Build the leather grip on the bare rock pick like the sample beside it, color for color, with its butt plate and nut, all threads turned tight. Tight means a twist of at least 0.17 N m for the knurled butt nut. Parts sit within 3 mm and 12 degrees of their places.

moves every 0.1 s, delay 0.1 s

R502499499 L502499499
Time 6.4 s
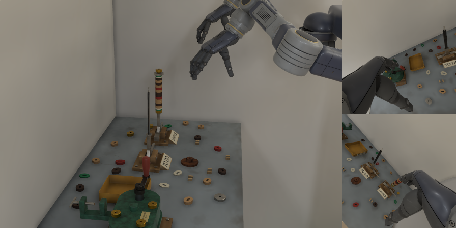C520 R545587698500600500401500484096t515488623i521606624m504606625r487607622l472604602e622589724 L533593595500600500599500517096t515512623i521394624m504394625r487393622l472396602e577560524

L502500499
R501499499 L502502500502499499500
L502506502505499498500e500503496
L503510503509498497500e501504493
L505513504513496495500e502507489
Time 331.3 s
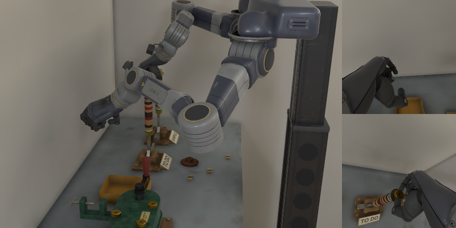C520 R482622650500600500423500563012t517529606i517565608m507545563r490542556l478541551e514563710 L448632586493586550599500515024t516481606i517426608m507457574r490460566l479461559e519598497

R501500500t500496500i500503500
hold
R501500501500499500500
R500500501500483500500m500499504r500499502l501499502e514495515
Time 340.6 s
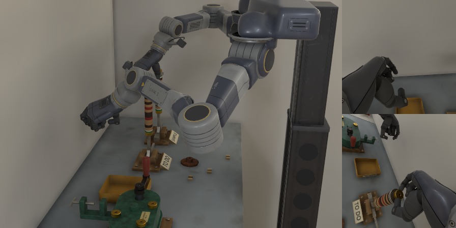C520 R481622650501600499411501454011t517529607i518564608m507544563r490541557l478540552e544568731 L448632586493586550599500515024t516481606i517426608m507457574r490460566l479461559e518599497

R502500499501541500500t500503498m500501499r499502499l500501499
R502500499501545500500
R502500499501549500500
R502500499501551500500e446499461
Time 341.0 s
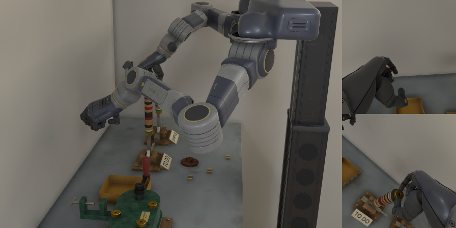C520 R482622650501600499400501510011t516529607i518564608m507545563r490543556l478541551e533566726 L448632586493586550599500515024t516481606i517426608m507457574r490460566l479461559e518599497

R502500499502550500500e450488455
R502500499502534500500e468483466
R502500499502513500500
hold
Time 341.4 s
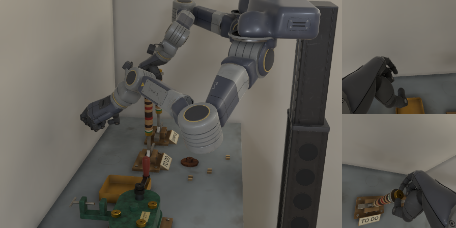C520 R482622650500600500423500564011t516529606i517564608m507545563r489543556l478541551e514562710 L447632586493586550599500515024t516481606i517426608m507457574r490460566l479461559e519598497

hold
R501499500500500500500
R501499500
hold
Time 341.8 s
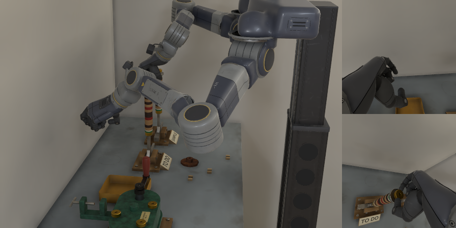C520 R482622650500600499423500564011t516529606i518564608m507545563r489543556l478541551e514562710 L448632586493586550599500515024t516481606i517426608m507457574r490460566l479461559e519598497

hold
Rt501502499i501495498
Rt500501500i500498500
Rt500499500i500501500
R501500500t500497500i500502500
Rt500496501i500503500
Rt500497500
Rt500499499i500503499m500500501
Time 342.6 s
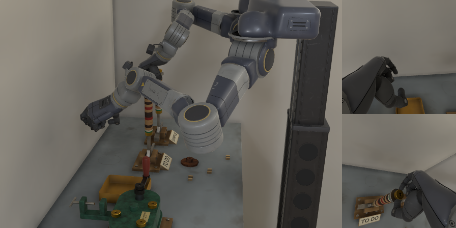C520 R482622650500600500423500564016t516525607i517567609m507545563r489543556l478541551e514562710 L448632586493586550599500515024t516481606i517426608m507457574r490460566l479461559e519598497

Rm500499505r500499502l501498503
R501499500500495500500i500501499m500499506r500498506l501498505
R501500500500476499500m500500506r500499504l500499504
R500500500500458500500m500500506r501497504l500500502e537497535
